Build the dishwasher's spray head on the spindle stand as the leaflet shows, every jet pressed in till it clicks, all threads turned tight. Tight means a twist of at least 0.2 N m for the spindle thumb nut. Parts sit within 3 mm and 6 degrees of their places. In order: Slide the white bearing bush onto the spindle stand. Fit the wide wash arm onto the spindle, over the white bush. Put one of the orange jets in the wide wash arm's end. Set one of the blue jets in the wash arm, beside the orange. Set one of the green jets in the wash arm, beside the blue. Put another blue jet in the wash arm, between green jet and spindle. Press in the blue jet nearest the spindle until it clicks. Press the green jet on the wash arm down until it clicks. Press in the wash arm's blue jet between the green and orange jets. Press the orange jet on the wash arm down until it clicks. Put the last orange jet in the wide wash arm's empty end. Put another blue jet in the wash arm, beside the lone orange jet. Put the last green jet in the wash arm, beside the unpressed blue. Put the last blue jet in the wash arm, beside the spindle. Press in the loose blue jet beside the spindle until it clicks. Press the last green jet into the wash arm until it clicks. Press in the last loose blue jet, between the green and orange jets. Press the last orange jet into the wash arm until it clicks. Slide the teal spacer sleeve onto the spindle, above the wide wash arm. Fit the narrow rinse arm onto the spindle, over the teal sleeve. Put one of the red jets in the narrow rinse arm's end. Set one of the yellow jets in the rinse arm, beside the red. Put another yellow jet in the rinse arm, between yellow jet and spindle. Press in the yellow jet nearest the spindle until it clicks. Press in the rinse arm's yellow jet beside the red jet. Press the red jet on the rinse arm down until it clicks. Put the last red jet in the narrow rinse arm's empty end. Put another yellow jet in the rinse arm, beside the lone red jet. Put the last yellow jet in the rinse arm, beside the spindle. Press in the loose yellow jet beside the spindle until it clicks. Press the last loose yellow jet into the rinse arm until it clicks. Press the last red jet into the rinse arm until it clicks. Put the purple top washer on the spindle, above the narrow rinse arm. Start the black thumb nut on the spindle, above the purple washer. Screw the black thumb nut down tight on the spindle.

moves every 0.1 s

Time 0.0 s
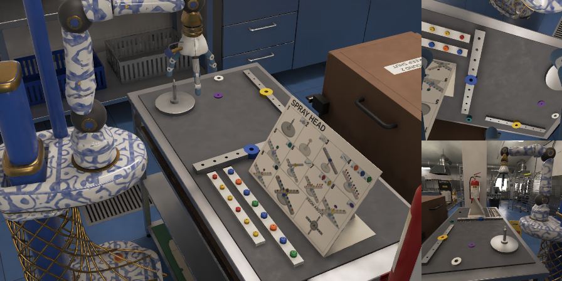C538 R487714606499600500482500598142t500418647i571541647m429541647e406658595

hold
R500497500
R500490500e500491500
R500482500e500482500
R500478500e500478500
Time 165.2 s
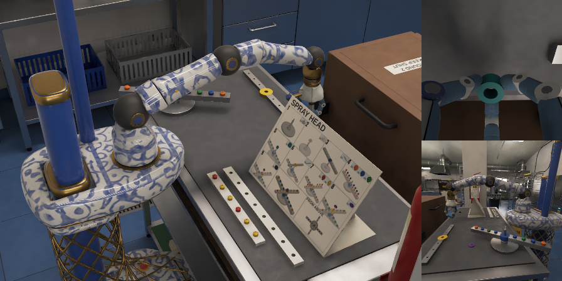C538 R590784651506600503511497599025t500479646i517510646m482511646e512706621

hold
hold
hold
R482493506e484474509
R463486513e470452514
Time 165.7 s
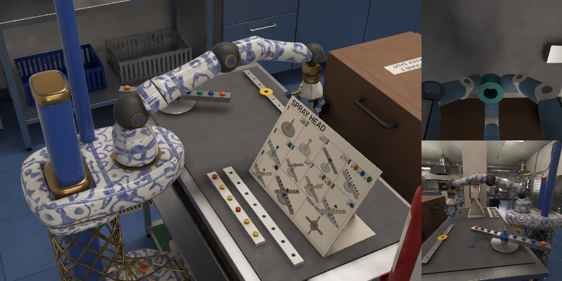C538 R588781652505600502511497599025t500479646i517510646m482511646e509702623

R451482516e463448513
R450483516
R450484517i489492495m511493495
R449485517
R450486516
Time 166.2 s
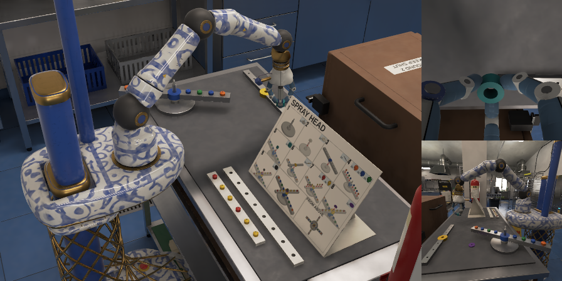C538 R561773661506600503511497599025t500479646i517510646m482511646e489678627

R451486517
R450487518
R450488517499500501500
R449489517
R449489517
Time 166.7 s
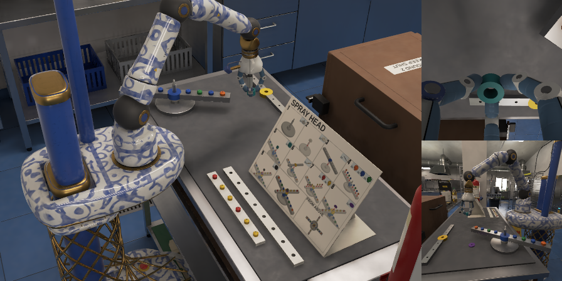C538 R534766670506600502511497599025t500479646i517510646m482511646e471665627

R449490518499500501500
R449491518
R449492517499500501500
R448493517
R450494517499501501500
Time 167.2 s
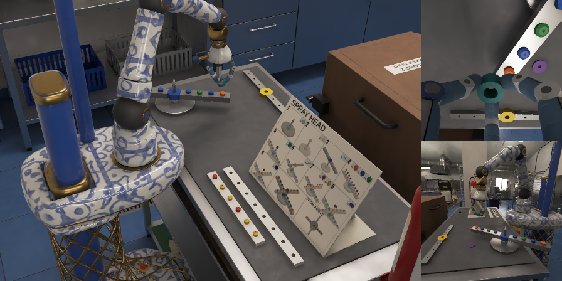C538 R507761680506600501511498599025t500479646i517510646m482511646e457659624

R449495518e477495500
R449497517
R449498517
R449499517
R451500517
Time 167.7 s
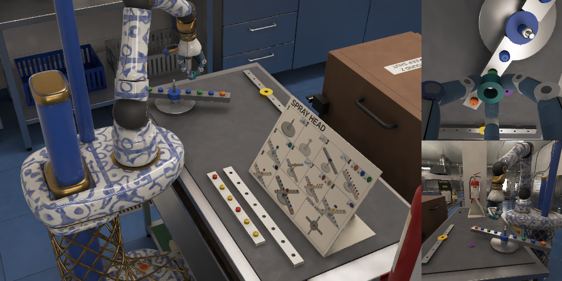C538 R479760689506600500512499599025t500479646i517510646m482511646e446657624

R456502515
R464503512
R479502507
hold
hold
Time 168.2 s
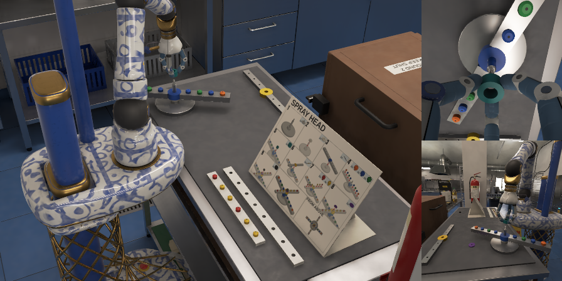C538 R464761694506600500512499599025t500479646i517510646m482511646e441657626

R501499500
R500501500
R500509500
R501518500t500511495i489491494m510492495
R501521500
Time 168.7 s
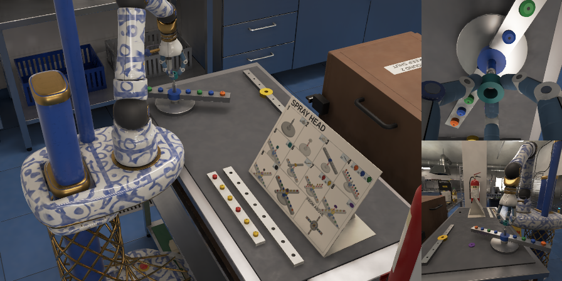C538 R464765694505600500512499599025t500479646i517510646m482510646e442658628

R500519500
R500515500500500500500
R500513500
R500516500
R500519500
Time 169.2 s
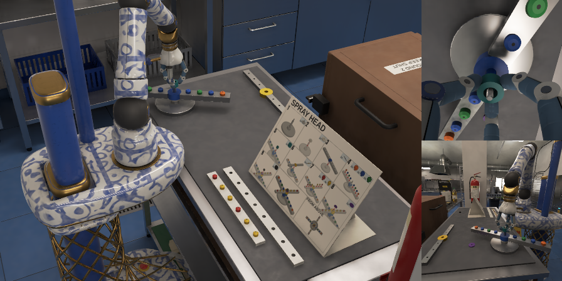C538 R464774694505600500512500599025t500479646i517509646m482510646e442661632

R500517500
R500512500
R500506499
hold
R500500500
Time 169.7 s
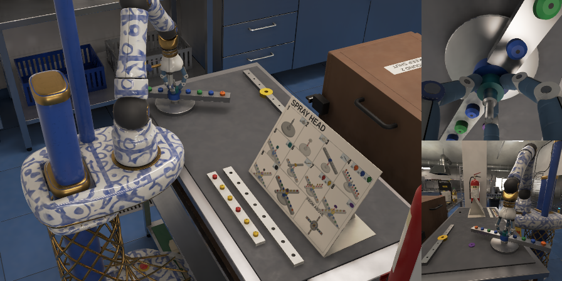C538 R464780694505600500512500599025t500479646i517509646m482510646e443663635

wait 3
Rt500505498i494496497m505496498
Rt500500499i499500500m501500500
Rt500499500i501500500m499500500
Rt500499500i502501500m499501500
Rt500498500i502501500m498501500
Rt500498500i502501500m498501500
Rt500492500i508505500m493504500
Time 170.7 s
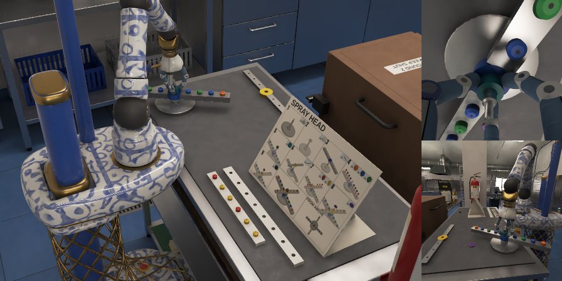C538 R464780694505600500512500599032t500475646i520511646m479512646e443663635

hold
hold
Ri503502500
R500494500
R500484500
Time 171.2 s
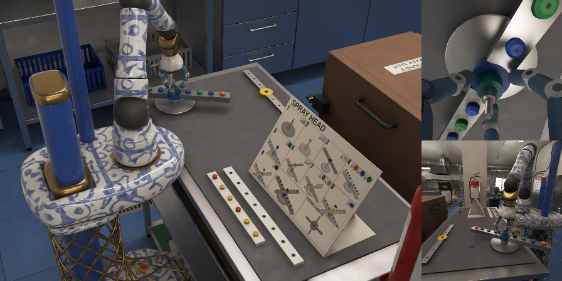C538 R464778694505600500512500599047t500468646i527516646m473515646e443663635

R500474499e495492488
R500467499
R500464499
R501462500
R501470500
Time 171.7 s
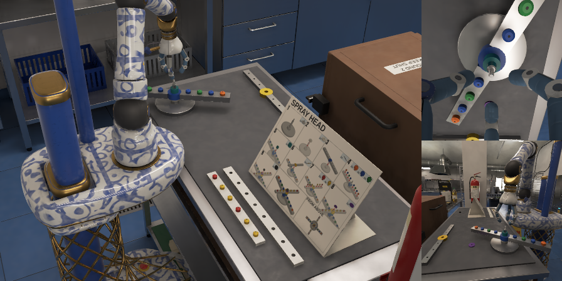C538 R464759694505600500512499599047t500468646i528516646m473515646e441657626

R500486500
hold
hold
hold
B500502500
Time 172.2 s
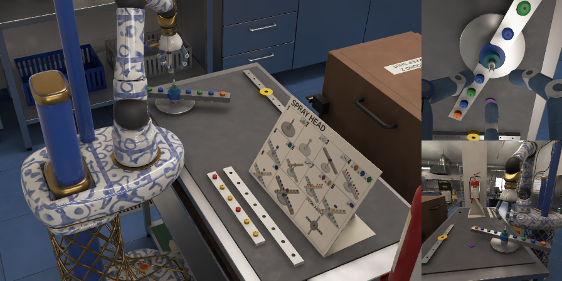C538 R464758694505600500512500599047t500468646i528516646m473515646e441657625

B500507500
B500514500
B500521500
B500528500
B500533500
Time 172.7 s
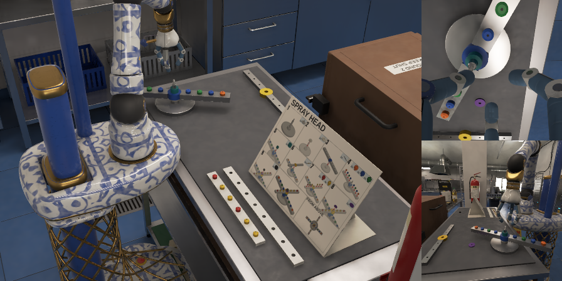C538 R460758704505600500512500599047t500468646i528516646m473515646e437657633

B500538500
B500542500
B500544499
B500544499
B500545500
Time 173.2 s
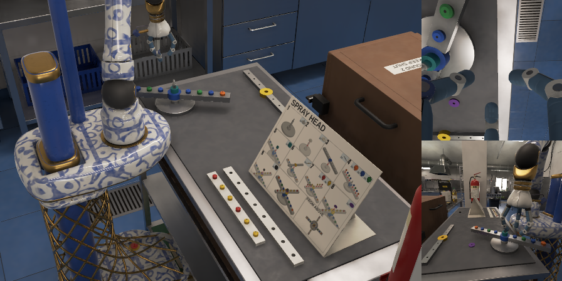C538 R450758724505600500512500599047t500468646i528516646m473515646e428657653

B500543500
B500539500
B500535500
B500530500
B499523500
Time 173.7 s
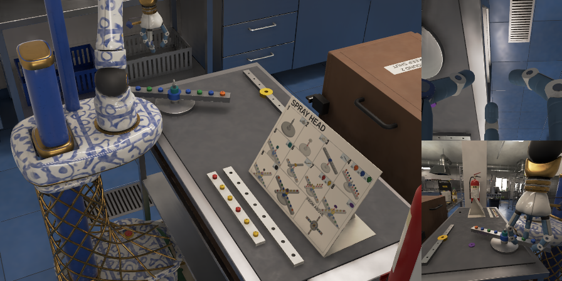C538 R442758742505600500512500599047t500468646i528516646m473515646e419657671

B499517500
B500509500
hold
hold
hold
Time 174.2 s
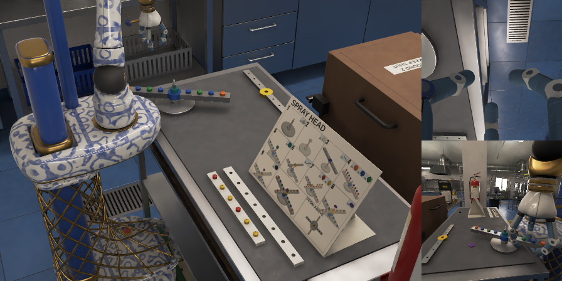C538 R440758744505600500512500599047t500468646i528516646m473515646e417657675

hold
hold
hold
R520500494t500494500i505503500m494504500
R540500489t500488500i510506500m489507500
R551501486t500487500i511507500m488507500
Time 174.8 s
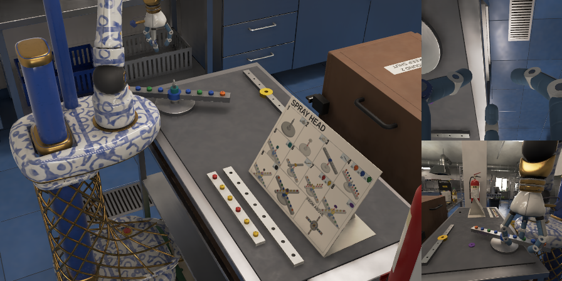C538 R449758742505600500512500599058t500463646i532518647m468518646e420657674

R551502486i508505500
R551504486500500500500
R551505486
R553506485500500501500
R552507485
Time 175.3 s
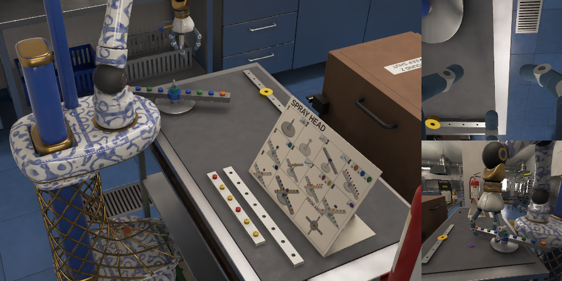C538 R476760734504600500512500599075t500454646i539523647m460523646e431659676

R552508486
R551509486500500500500
R551510485
R550510485500500500500
R550511486
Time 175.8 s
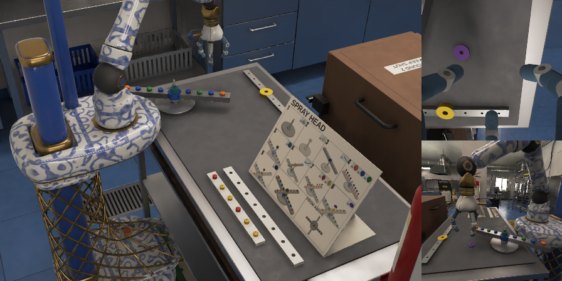C538 R504765726502600499512500599076t500454646i539523647m460523646e446666679

R550513486500500500500e530521506
R550514486e531523505
R549514486501499500500e533526502
R550516486e534529500
R549517486500500500500
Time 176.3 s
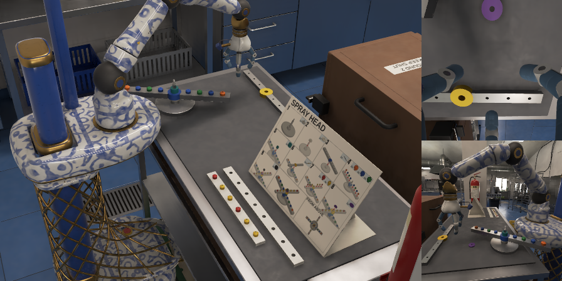C538 R531773719500600500511500599076t500454646i539523647m460523646e464680681

R548518486
R546519487
R541518489
R533516492
R519510496
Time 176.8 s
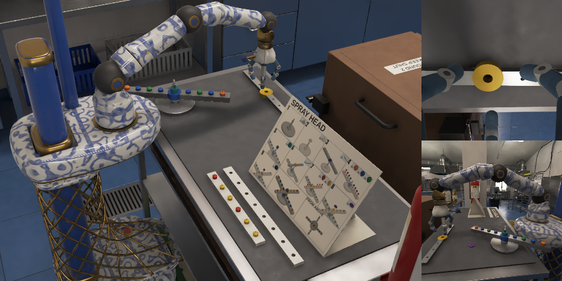C538 R554783712500600499511501599076t500454646i539523647m460523646e482702679

hold
hold
R500499500
R501502500
R500511500
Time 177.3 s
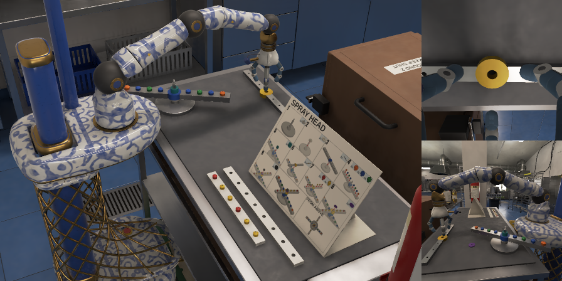C538 R556784712500600500511500599076t500454646i539523647m460523646e483704679

R500521501
R500522501
R500517500
R500514500
R500513500
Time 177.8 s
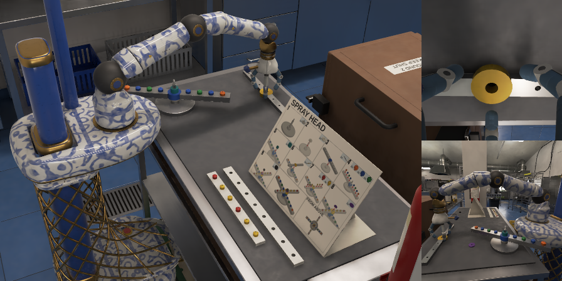C538 R555794712500600500511500599076t500454646i539523647m460523646e484708679

R500508500
hold
hold
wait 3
R499499501
hold
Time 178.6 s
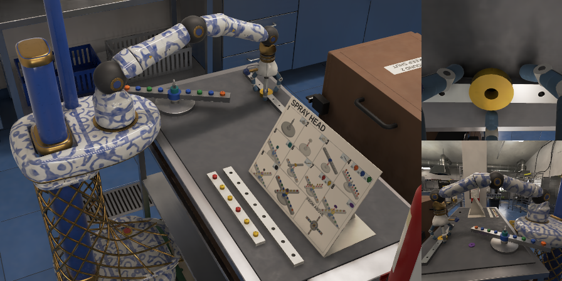C538 R555796712501600500511500599076t500454646i539523647m460523646e484709679

hold
hold
Rt500505500i496497500m504498500
hold
Ri496497500
Rt500504500i496498500m504498500
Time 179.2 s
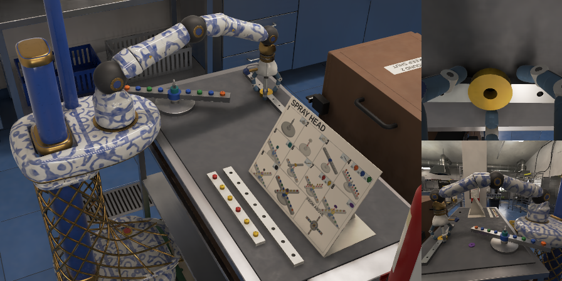C538 R555796712501600500511500599067t500459646i536520647m463521646e484709680

Rt500504500i495498500m504498500
Rt500504500i495498500m504498500
Rt500504500i496497500m504498500
Rt500504500i496497500m504498500
Rt500504500i496497500m504498500
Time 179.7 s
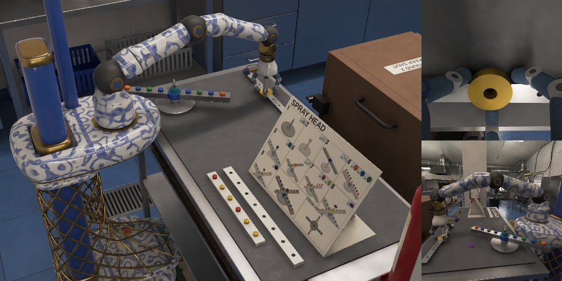C538 R555796712501600500511500599056t500464646i530517647m468519646e484709680

Rt500504500i495498500m499500500
Rt500504500i500501500
Rt500505500
Rt500505500
Rt500505500
Rt500503500
Rt500506498i492496498m507495499
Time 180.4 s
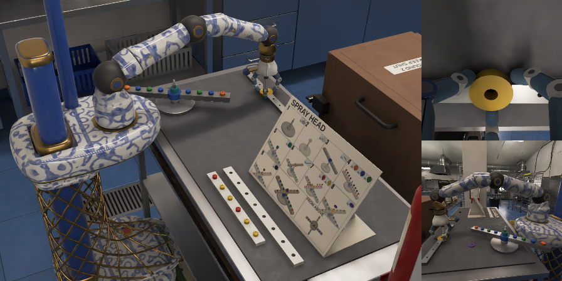C538 R555796712501600500512500599053t500469647i529517647m466520647e484709680

Rt500511496i485492495m514491496
Rt500515494i481489492m520488493
R500497500i485493494
R500492499
R500485499
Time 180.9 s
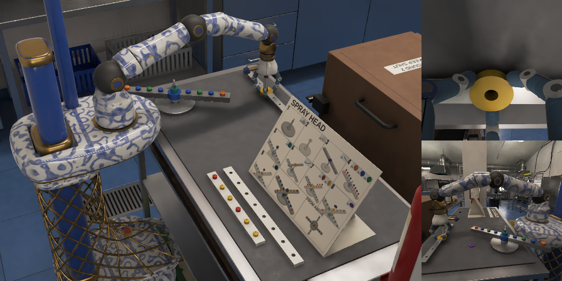C538 R555794712501600500511500599047t500471646i525514645m468520646e484708679

R500478500m519487493
R499474500500501501500
R499472500
R500479500
R500490500
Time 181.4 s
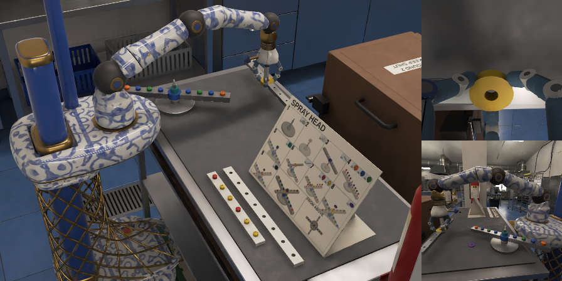C538 R555782712500600500512500599047t500471646i524514645m468519646e483704678

hold
Ri486494495m518486493
hold
R498497499
R494495499
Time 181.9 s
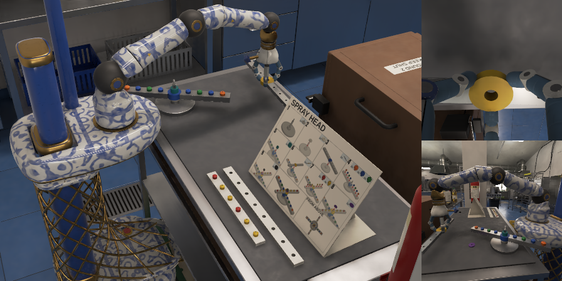C538 R555782712500600500512500599047t500471646i524514645m467519646e483703678

R486491498
R479488496
R471483494500501500500
R463479493500503500500e469456500
R458477492500505500500
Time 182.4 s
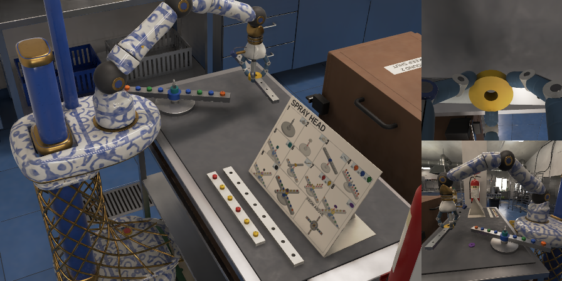C538 R540774710501600500515500599047t500471646i524514645m467519646e472685678

R456478491500506500500i487495495m517486493
R456479490499507500500
R455479491499508501500
R454480491499509501500
R455482490499509501500
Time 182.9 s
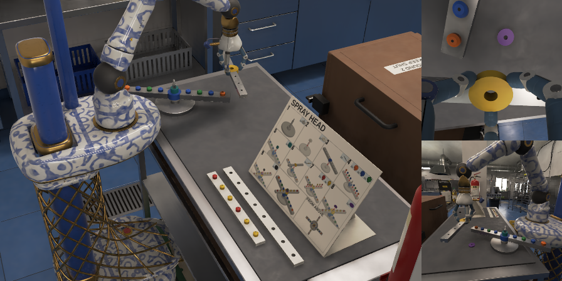C538 R516764705501600500529500596047t500471646i523515645m466518646e452665672

R455483490500510500500
R454484491500511500500t499513495i489494496m519487493
R454485490499511501500
R454487490499511501500
R453488490499510500500
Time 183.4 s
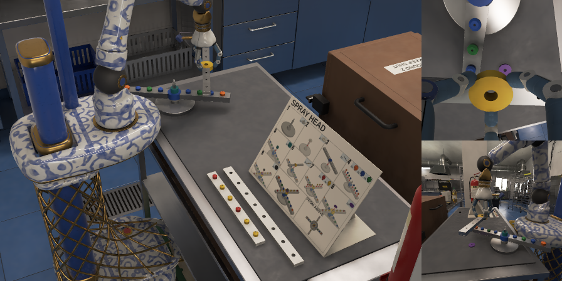C538 R491756700502600500547499588047t500471646i524514645m467518646e434653660

R453489490499510500500
R453491490500509501500
R455494490500508501500
R461496492499506501500
R470498494499504501500t499514495i490495496m519487493
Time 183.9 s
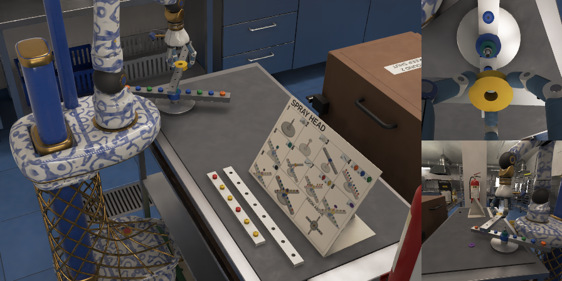C538 R468753695503600499559499581047t500471646i524514645m467518646e422647643

R480500496
R487500497
R492499499500500500500
hold
hold
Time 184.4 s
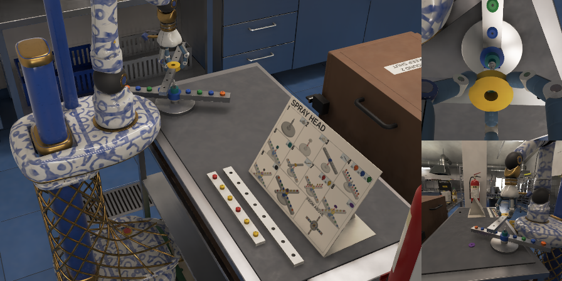C538 R463753694503600499559499580047t500471646i524514645m467519646e420647639

hold
R500511500
R500522501500499500500
R500526501500498500500
R500525500500498500500
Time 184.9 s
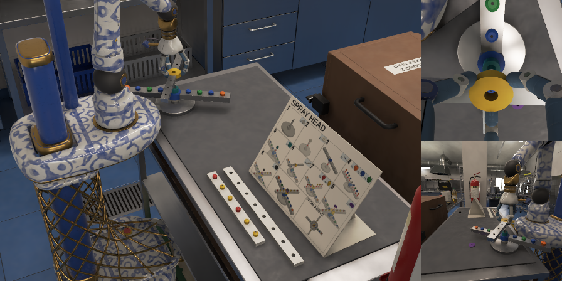C538 R463762694502600499558500581047t500471646i524514645m467519646e422648644

R500523500
R500521500
R500517500
R499513499
R500511500
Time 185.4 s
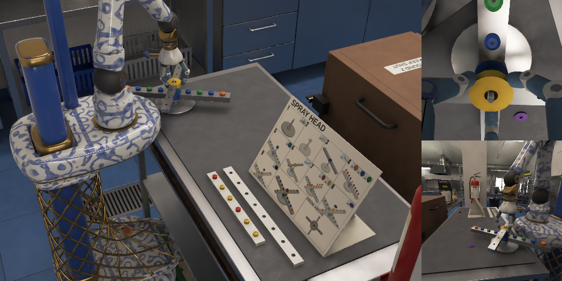C538 R462773694502600499558500582047t500471646i524514645m467519646e425649653

R500510500
R500506500
Rt499513495i490496497
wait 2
R500501500t499507498i495498499m510493497
Rt500500501i500499500m501500500
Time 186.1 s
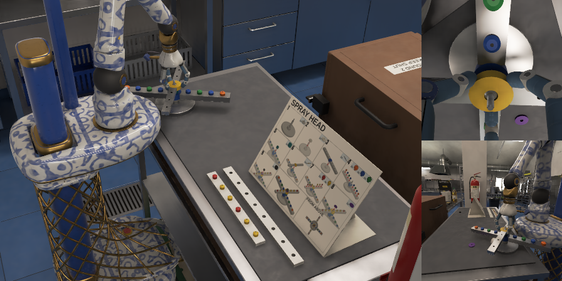C538 R463775694502600499558499582048t500471646i524515646m466519646e426650655

Rt500499500i501500500m499500500
Rt500498500i501501500m499500500
Rt500498499i502502500m499501500
Rt500498500i502502500m498501500
Rt500489500i509506500m493504500
Rt500488500i510505500m493504500
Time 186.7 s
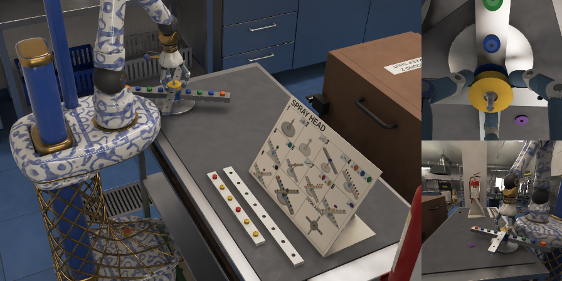C538 R463775694502600499558500582058t500466646i528517646m463521646e426650655

Rt500491500m496503500
Rt500497500i505502500m500501500
R500495500m503499500
R500486500i501501501m504498500
R500477500m503498500
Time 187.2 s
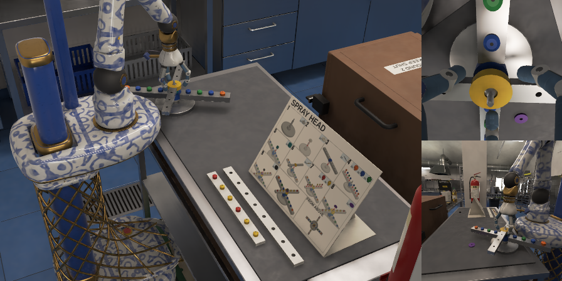C538 R463772694502600499558499582071t500457646i537521646m461523647e425649653

R500470499
R500474499
R500488500
hold
hold
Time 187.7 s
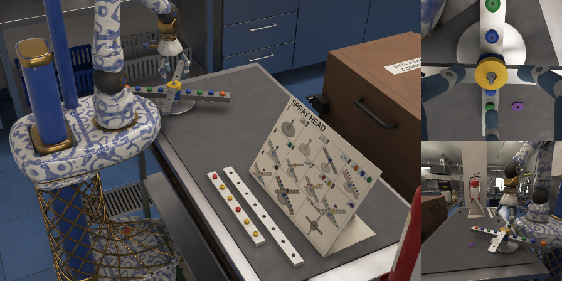C538 R463763694502600499558499582071t500457646i537522647m462522647e422648645

hold
R500499499 B498498500
B494493500
B488485500
B482478500
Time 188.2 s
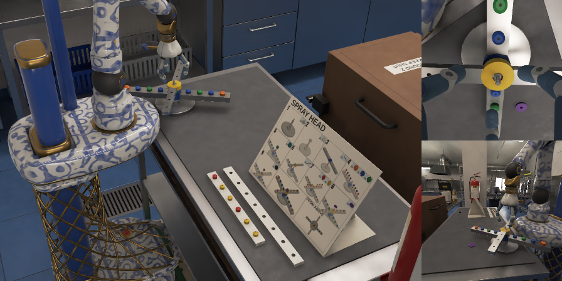C538 R462763690502600499558500582071t500457646i537522647m462522647e421648641

B477472500
B474468500
R500500500 B472465500
B473465500
B474467500
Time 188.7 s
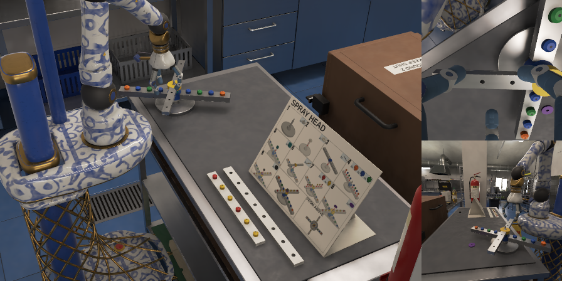C538 R456763669502600499558499582071t500457646i537522647m462522647e416648620

B477472500
B481477500
B486483500
B493491500
hold
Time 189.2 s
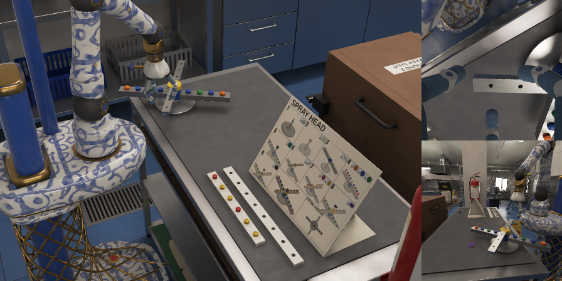C538 R453763655502600499558499582071t500457646i537522647m462522647e413648607

hold
hold
R513493486t500501500i499499500m501499500
R527487474t500506500i494496500m506496500
R533489466t500512500i489494500m510494500
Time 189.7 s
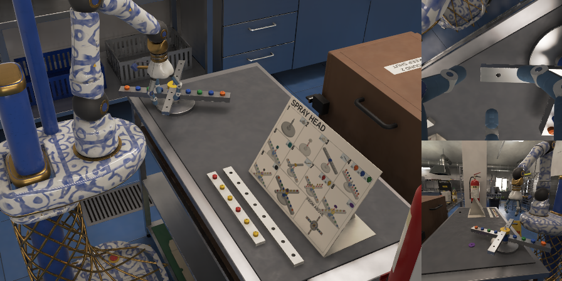C538 R459760650502600499558499582067t500459646i536521647m464521647e412647603

R534495464t500512500i489494500m510494500
R534502462t500512500i489494500m511494500
R533508460t500511500i490494500m511494500
R531513460t500505500i495497500m505497500
R530516460t500504500i496497500m505497500
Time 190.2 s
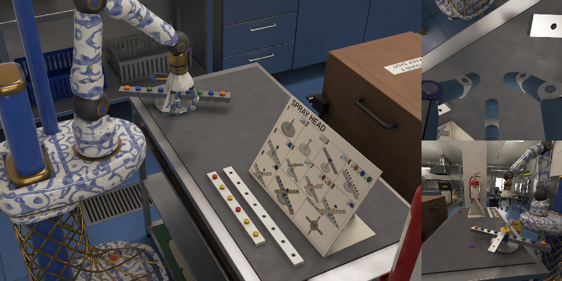C538 R476762630502600500558499582032t500476647i520512647m479512647e417648604

R528518460499500500500t500503499i496497498m504498498
R526520459t500507497i490494495m509495496
R525521459500500500500t500501500i497499499m502499499
R525521458t500503499i495497498m505497498
R524520457t500497502i505503503m497502503
